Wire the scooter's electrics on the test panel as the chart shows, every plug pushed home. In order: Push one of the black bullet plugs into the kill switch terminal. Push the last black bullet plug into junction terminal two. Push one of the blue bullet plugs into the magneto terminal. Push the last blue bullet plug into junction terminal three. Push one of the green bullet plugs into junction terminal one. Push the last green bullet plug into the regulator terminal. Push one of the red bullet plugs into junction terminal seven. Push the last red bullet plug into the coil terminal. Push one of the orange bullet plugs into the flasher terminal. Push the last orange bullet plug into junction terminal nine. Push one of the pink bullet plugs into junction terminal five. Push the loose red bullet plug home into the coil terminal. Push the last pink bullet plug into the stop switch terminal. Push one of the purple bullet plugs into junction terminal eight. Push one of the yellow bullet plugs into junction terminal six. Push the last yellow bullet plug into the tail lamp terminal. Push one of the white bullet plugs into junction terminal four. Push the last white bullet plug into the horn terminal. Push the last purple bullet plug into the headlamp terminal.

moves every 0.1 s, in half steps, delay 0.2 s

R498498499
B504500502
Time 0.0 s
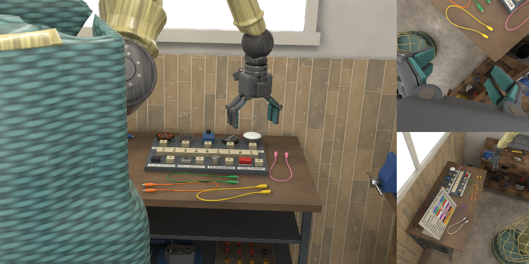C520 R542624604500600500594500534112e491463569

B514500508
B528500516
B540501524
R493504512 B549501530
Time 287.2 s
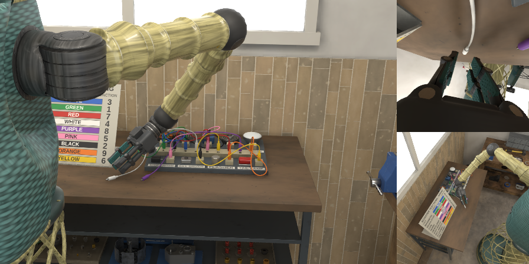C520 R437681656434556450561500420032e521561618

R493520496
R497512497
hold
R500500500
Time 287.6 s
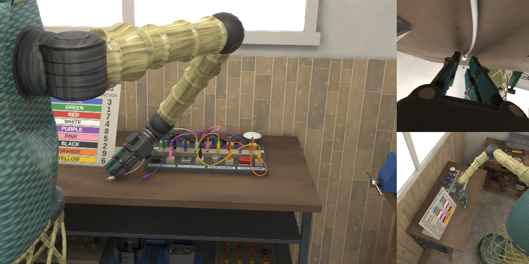C520 R434686654434556450561500421022e519563619

R500500500500500500478
hold
hold
hold
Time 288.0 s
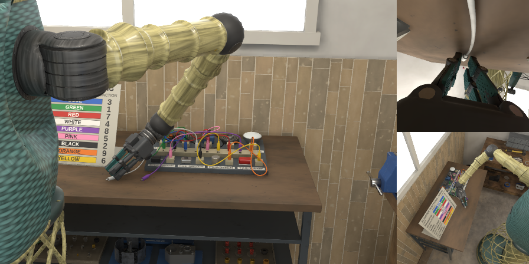C520 R434686654434556450561500420011e519564619

hold
hold
R499474502
R500442500e518462484
R503408503507498498500
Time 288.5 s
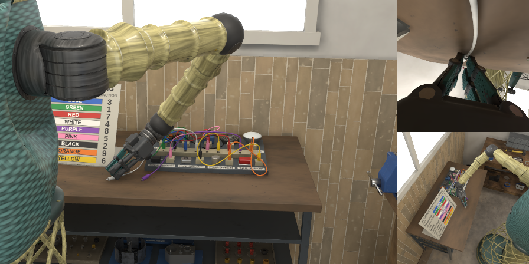C520 R434686654434556450561500420010e519564619

R509388505514494496500
R519384511528486492500
R531394516540478489500e520388457
R549410528547474487500
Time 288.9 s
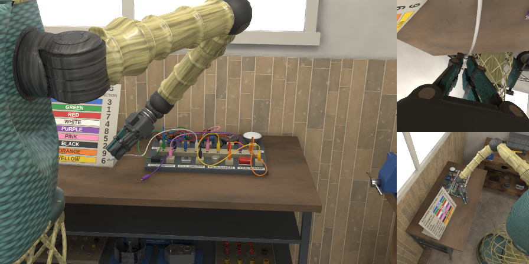C520 R436665655437562453563505422010e524549615

R566426537550472487500
R579448545547468487500
R587470552546466486500e519460461
R596488557544464488500
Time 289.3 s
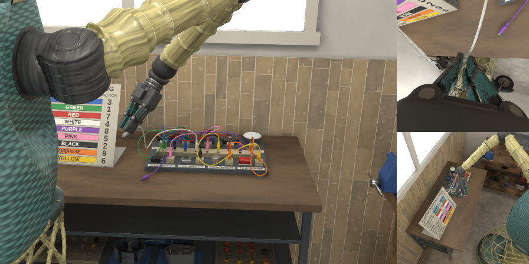C520 R448647662451581468578524442010e528527604

R602496559544464488500
R603498560543462489500
R605498562542460491500e533514467
R606500563539458491500e537524466
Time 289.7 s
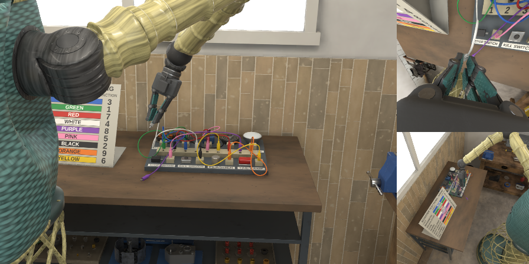C520 R469644674465593486592530474010e533521596

R609502563539458491500e537530466
R612502562538458492500e537538468
R610502561535458495500e538550470
R609502563534458497500e535556474
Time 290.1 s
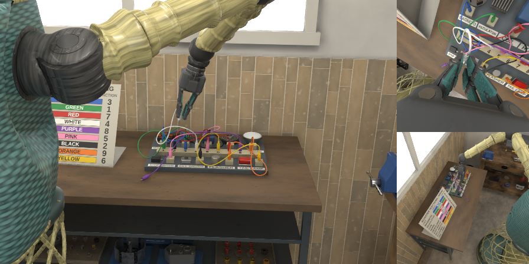C520 R493644687473596503596527513010e541525588

R609504563533458499500e531560476
R603508558530460499500e524566486
R594516553528464500500
R581528547526468503500
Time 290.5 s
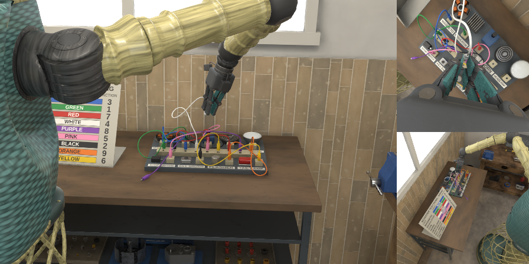C520 R517644700471594517586518548010e548537583

R572540539523472504500
R557552532523474504500
R542560522520476504500
R530562514517478504500
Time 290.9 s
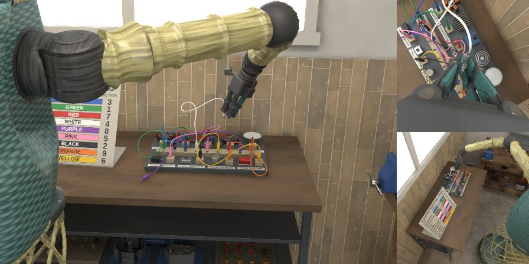C520 R534651710464590525571510569010e550552584

R518560510516480506500
R510558506515486504500
R506554502510490503500
R501546498506492502500
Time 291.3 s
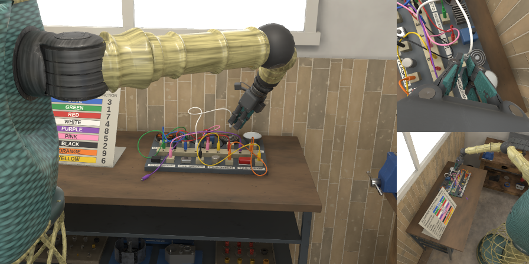C520 R540664713456585529559503581010e549566586

R498536499504496501500
R497520500
R498506499
hold
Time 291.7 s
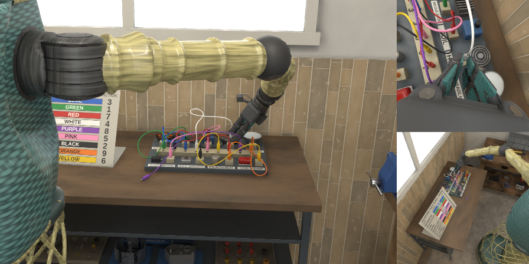C520 R541673713453583531555500584010e547574588

hold
hold
hold
R497498500
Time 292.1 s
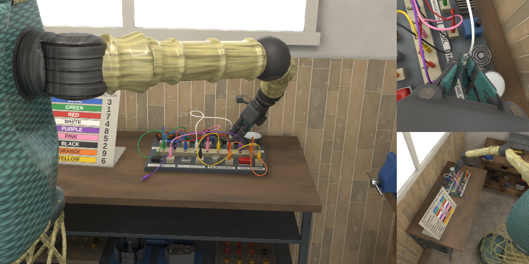C520 R541673713453583531555500584010e547574588

hold
hold
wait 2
R496506499
R494514498
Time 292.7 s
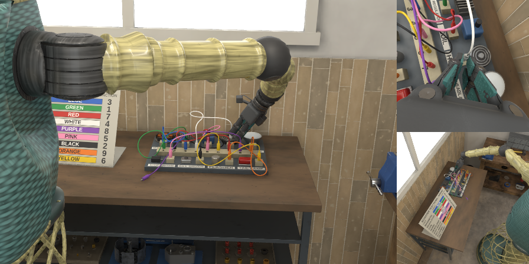C520 R540673713453583531555500584010e547574588

R496516499e498516499
R498512499
R498512499
R498512499
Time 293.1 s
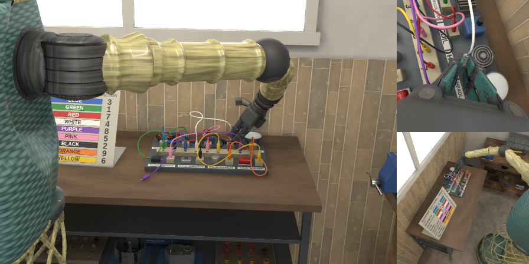C520 R540676713453583531555500584010e547576588

R499512502
R499516502
R499518502
R498518499
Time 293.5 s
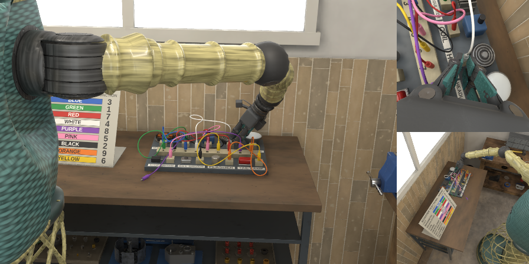C520 R540677713453582531555500584010e547578589

hold
hold
hold
R498518499
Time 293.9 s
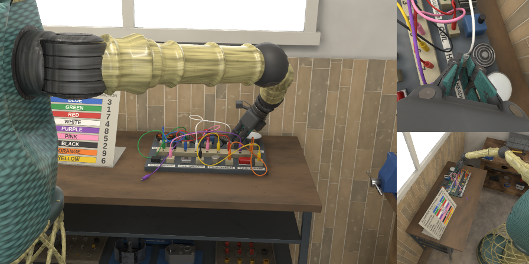C520 R540678713452582532555499584010e546579588

R498520499
hold
hold
hold
R500506500
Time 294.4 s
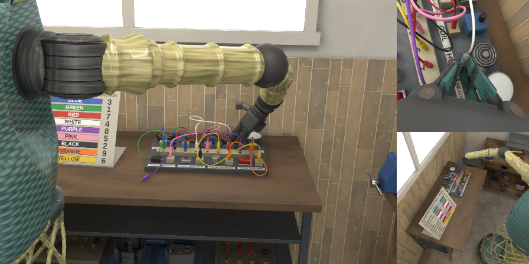C520 R540679713452582532555500584010e546579589

R500500500497500497511
hold
hold
hold
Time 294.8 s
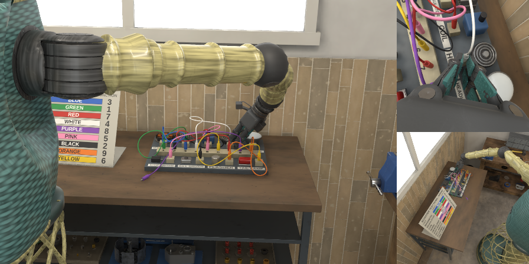C520 R540679713453582531555500584014e546579589

R496496499
hold
hold
hold
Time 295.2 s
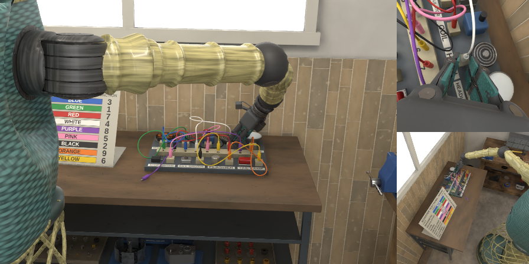C520 R540679713453583531555500584022e546578589

R505474497
R511446491
R515414482495504503500
R512394473486510504510
R499392467474520507500e520434470
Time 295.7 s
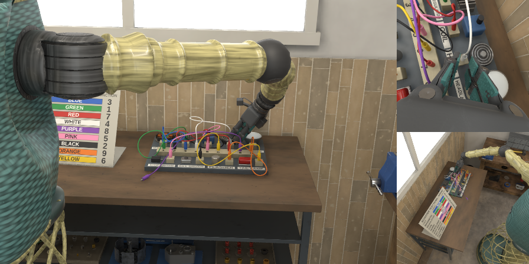C520 R541674712453583531555500584022e548575587

R478404461461530512500e512436479
R458424454456534512500e507436482
R437442450455534510500e504442485
R423464446455536507500
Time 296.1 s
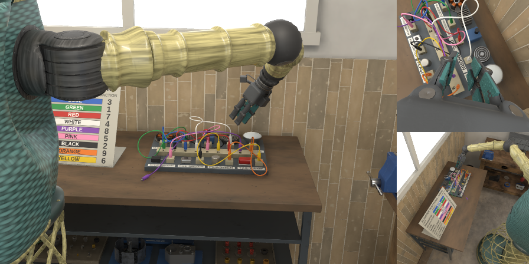C520 R541652705453585523566517573032e552560580

R414480447455536507500
R410490448454536506500
R410498448455534504500
R407500449455534501500e487468513
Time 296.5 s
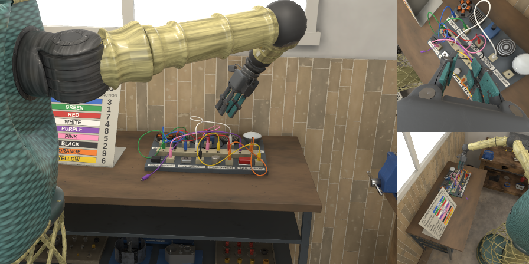C520 R526643694452587509581540543032e553549577

R407500449453536500500
R409500447454536498500
R409500450456536497500
R409504450455534494500
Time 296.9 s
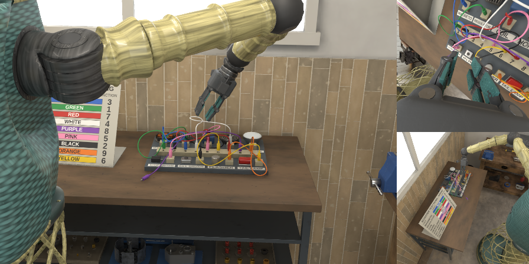C520 R507643683451587494587549504032e551541579

R410514448454534493500e470476535
R415530452455534491500e468492544
R424550457455534491500
R437570466455534488500
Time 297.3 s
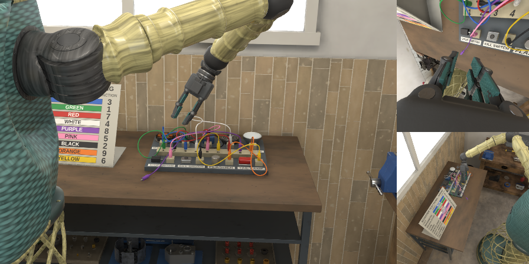C520 R487645672451584479585541466032e545534586

R451586475456534487500
R466598485460530485500e451548571
R479602490465526486500e455558564
R491584495478516492500e468552544
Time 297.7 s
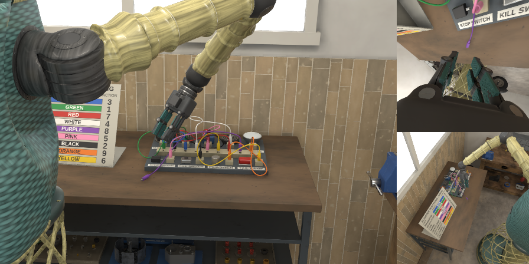C520 R474659664450579464574517435032e536536599

R497556497493506496500e485540524
R498526499
hold
hold
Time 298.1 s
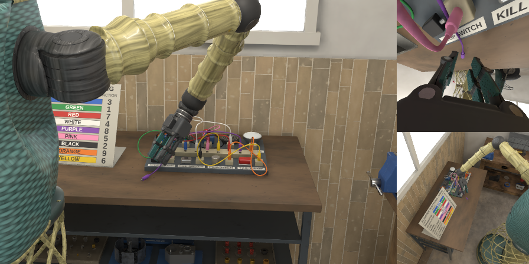C520 R471677663450575457565500424032e529547609

hold
R488506490501498498491
R475512479503496497500
R468514476503494497500
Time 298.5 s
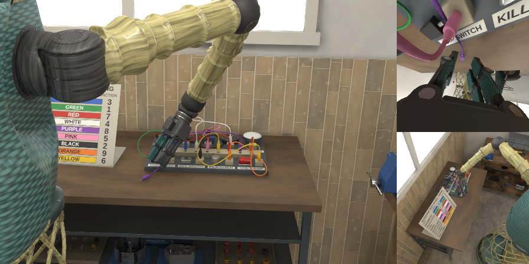C520 R471678663450576457565500424032e529548610

R467512477504494495500
R468514476504494495500
R471514476503496497500
R480520483501498498500
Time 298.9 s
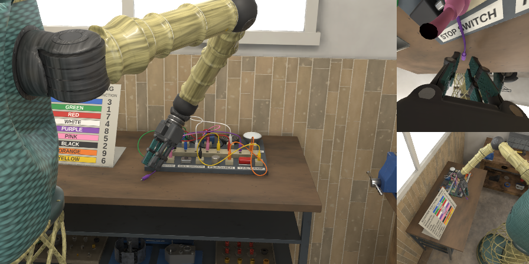C520 R465681659454578457568500427023e526546612

R488522490
R494520495
R498512499
hold
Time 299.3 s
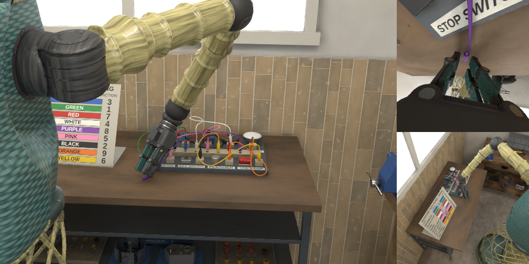C520 R460685655456579457570500428023e524547614

hold
R497500500500500500477
hold
hold
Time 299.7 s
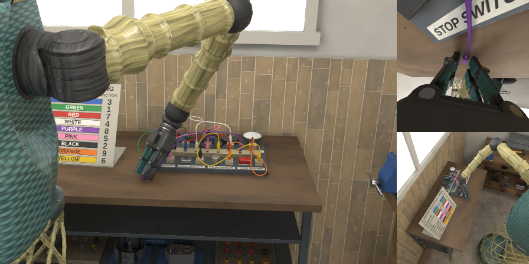C520 R460687655456579457570500428023e524548614

R500500500
hold
hold
hold
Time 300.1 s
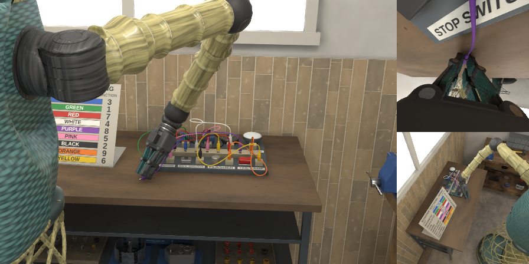C520 R460687655456579457570500428011e524548614

hold
hold
hold
R498476499e509486489
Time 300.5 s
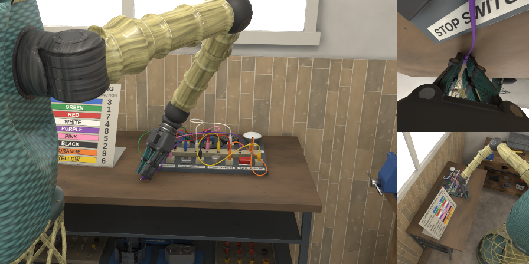C520 R460687655456579457570500428011e524548614

R500448500e513464482
R503416503502498501500e517446473
R507396504505496504500
R518388510514490512500
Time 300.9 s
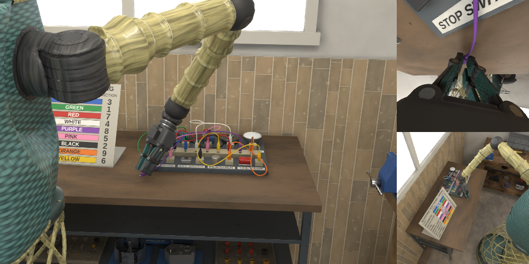C520 R460682655456579457570500428011e525544612

R531392516525482521500
R548406527531478526500e569488417
R566422537533478525500
R582444548538478524500
